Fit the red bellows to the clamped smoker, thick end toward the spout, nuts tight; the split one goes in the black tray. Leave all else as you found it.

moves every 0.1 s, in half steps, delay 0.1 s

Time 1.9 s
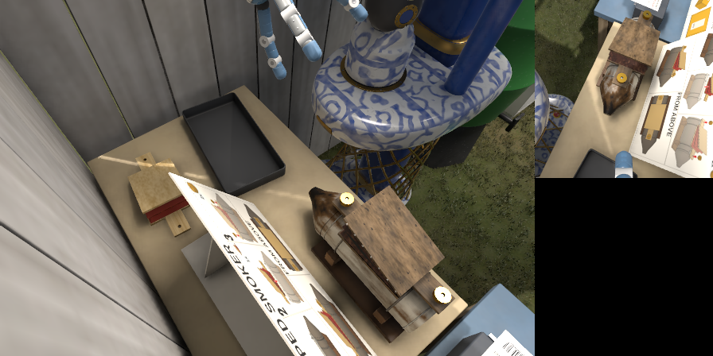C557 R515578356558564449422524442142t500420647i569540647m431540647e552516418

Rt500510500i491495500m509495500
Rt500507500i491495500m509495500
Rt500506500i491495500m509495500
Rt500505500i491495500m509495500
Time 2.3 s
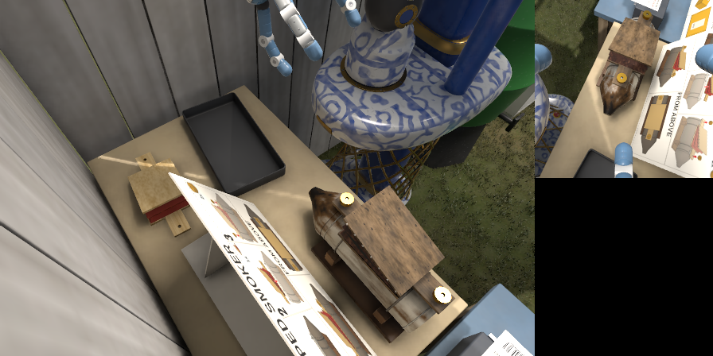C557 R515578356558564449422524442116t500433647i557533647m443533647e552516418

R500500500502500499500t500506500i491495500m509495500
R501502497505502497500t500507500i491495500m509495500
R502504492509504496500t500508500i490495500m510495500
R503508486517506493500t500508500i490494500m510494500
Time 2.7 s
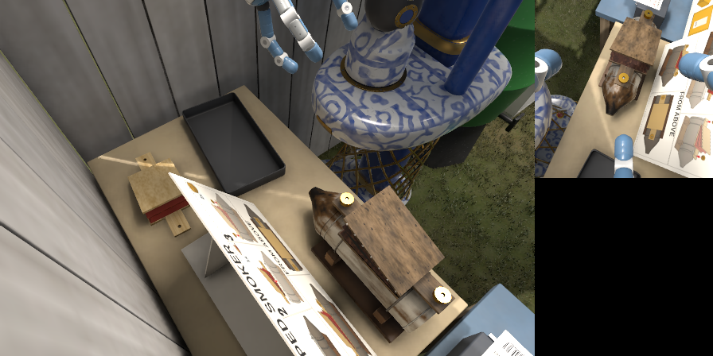C557 R515578356558564450422527444095t500441647i546527647m454527647e551516418

R503514479525510490500t500508500i490494500m510494500
R504520471532512490500t500508500i490494500m510494500
R508522466537516490500t500508500i489494500m511494500
R510526462542520491500t500510500i489494500m511494500
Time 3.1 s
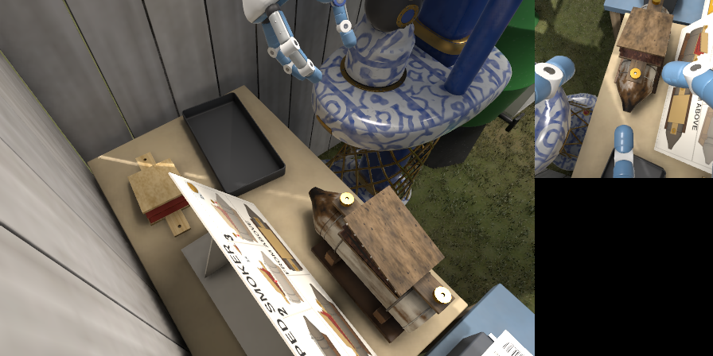C557 R516582351560570460421543457071t500451647i535520647m465520647e548517416

R512528453546524493500t500512499i495497499m505497499e485506464
R516530445550526495500t500512500i495497500m505497500
R522534439552530501500t500513500i497498500m503498500
R525536437552534506500t500504499i492496498m508496498
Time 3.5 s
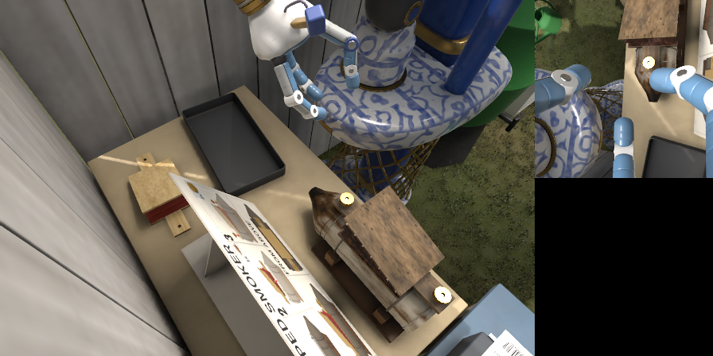C557 R519589340557579477418557491049t500464647i527516647m473516647e544519408

R533536431550538510500t500518493i474485487m526485487e499514445
R539538425548542513500t500503500i499500500m500499500e510516440
R546538425544544518500t500512497i490494496m510494496
R552536424539546522500t500495504i513507506m487508506
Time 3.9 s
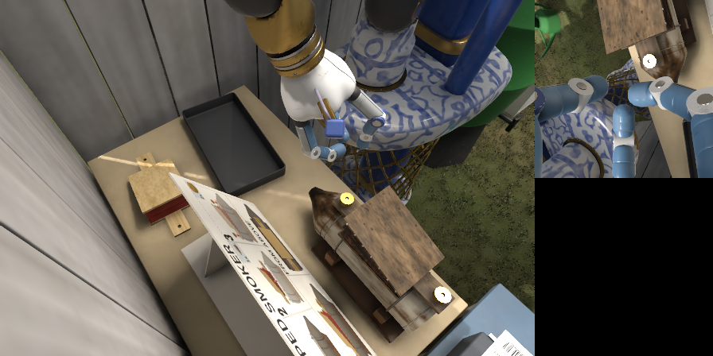C557 R527598325546589495418545535021t500476644i513508642m486508643e543522396

R559534423532546526500t500496502i509505503
R565534424526546528500
R568532429519544528500
R572528432512542525500
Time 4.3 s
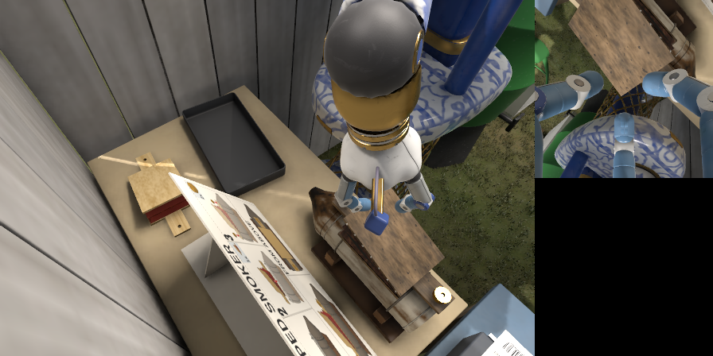C557 R539606309527596505430516570037t500473647i523513646m477514647e548527383

R574524438507540524500m499500500
R574522445503538522500
R571520454499534520500
R565516461497530517500
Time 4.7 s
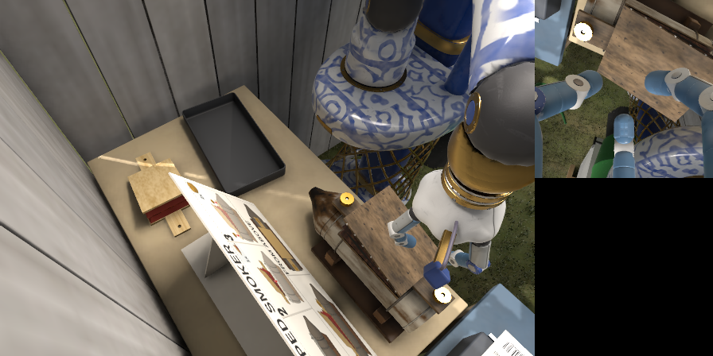C557 R555612296511599505452501588039t500472647i524514646m476514647e557531373

R558512468497524514500
R548510475495518511500
R535508484496514508500
R522504490498510504500
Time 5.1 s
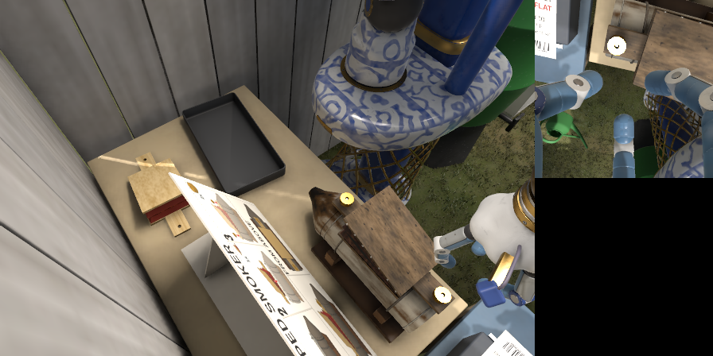C557 R567615289501600501467499595039t500472647i524514646m476514647e566535369

R511502495498504501500
hold
R498498501
hold
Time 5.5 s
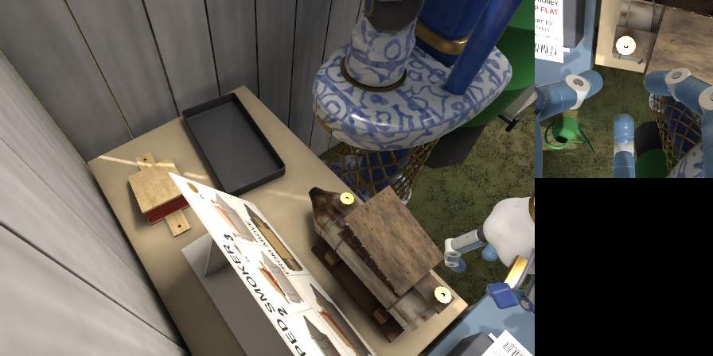C557 R569615288500600500470500596039t500472647i524514646m476514647e568535368

hold
R500512500500502500500t500502499i498499499m503498499
R497530499500506500500t500509497i490494496m511494496
R496550498500510500500t500503499i497498499m504498499
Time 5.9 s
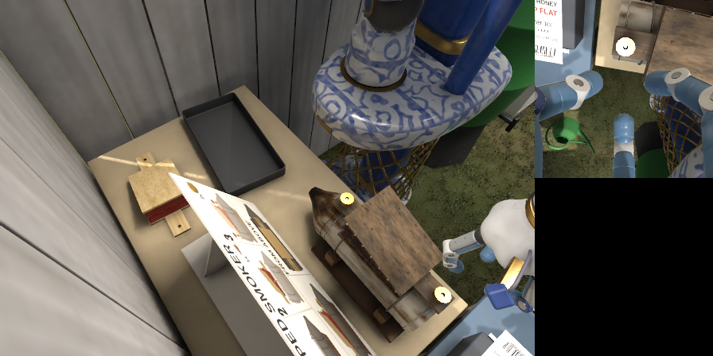C557 R569617288500600500471500596037t500473646i523513646m477513646e568536368

R495566496500512500500t500509497i490494496m511494495
R495576496498514501500t500496502i504502503m495503502
R495576496498514501500t500496502
R496562498500512500500e514520481
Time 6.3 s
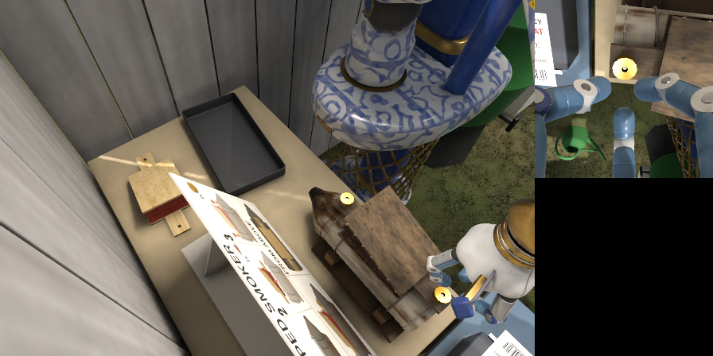C557 R568632287500600500481500598025t500478645i517510645m483510644e569539364

R496546498500508500500t500501501i499500501m500500502e519516485
R499532498t500508500i495498500m507496501e513512491
R498524501t500511500i495497500m509495500
R498512501t500506500i495497500m505497500
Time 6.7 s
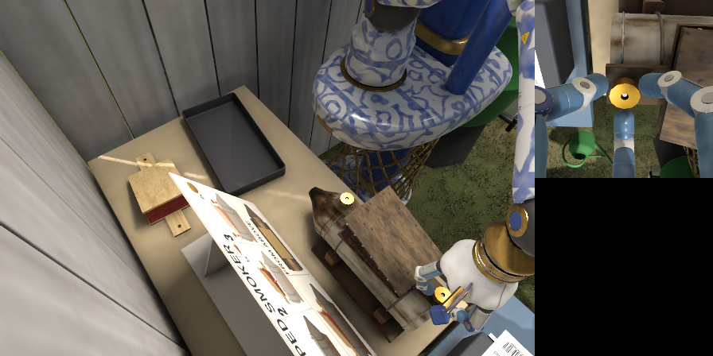C557 R567642287500600501486499599026t500479647i518511647m482511647e571543360

Rt500500499i495497500m500500499
Rt500508496i490494495m512492494
R500502500t500516492i481489488m522487487
R500502500500492500500t500517492i481489488m523486487
R501502502500452500500t500515492i483491489m521487487
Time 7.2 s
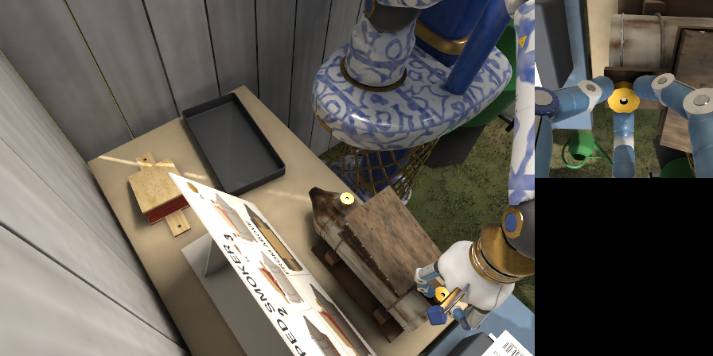C557 R567643287500600500485500599020t500483646i515508647m483510647e572543360

R501502502500408500500t500515493
R501502502500390500500t500516492i482489489m522489487
R499502503500386500500t500518490i481486487m525489485
R499500503500384500500t500520489i478485485m527488483
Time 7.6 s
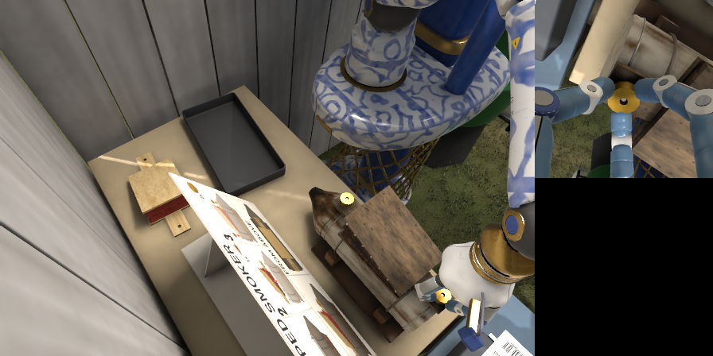C557 R567643287500600500434500575019t500483646i514510646m483507646e568543360

R498500501500384500500t500521489i477484484m528488483
R498500501500386500500
R498500501500386500500
R498500501500386500500
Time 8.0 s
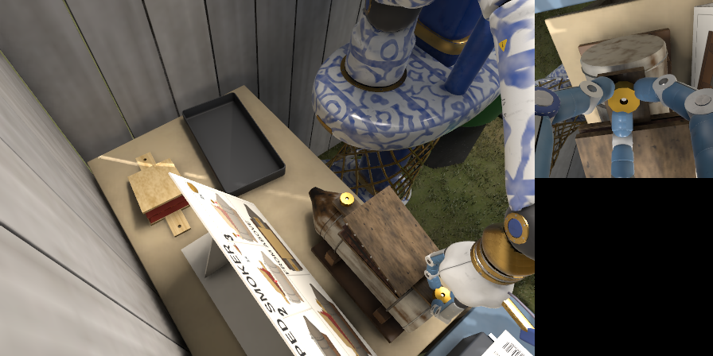C557 R567643287499600500400499497019t500483646i514509646m484508646e562543360

R498500501500386500500
R498500501500386500500
R498500501500384500500
R497500499500384500500
